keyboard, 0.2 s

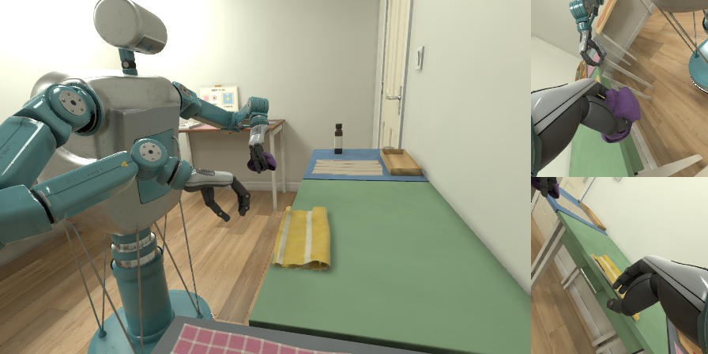R -92 280 620, 32 94 9, 91 -33 23, 22, tips 15 28 124, 21 65 126, 4 66 125. L -24 268 974, 23 97 -6, 21 1 98, 20, tips 18 -37 123, 21 -93 128, 4 -50 127. Base. Camera 1132, -2 30 95, 100 6 0

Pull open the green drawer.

R> d3 f11 w6 i1 l5 x1 L> x15
